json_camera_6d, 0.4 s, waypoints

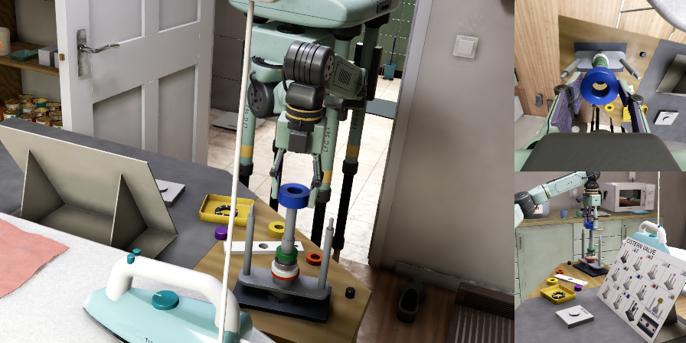R 69 38 1130, -8 90 43, -98 -16 15, 57. Camera 760, 8 -90 -43
{"arm": {"position": [0.069, 0.038, 1.130], "rotation": [-0.201, 0.413, -0.888, -0.976, -0.158, 0.147], "gripper": 0.057}}

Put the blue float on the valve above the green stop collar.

{"arm": {"position": [0.064, 0.085, 1.152], "rotation": [-0.200, 0.405, -0.892, -0.976, -0.158, 0.147], "gripper": 0.051}}
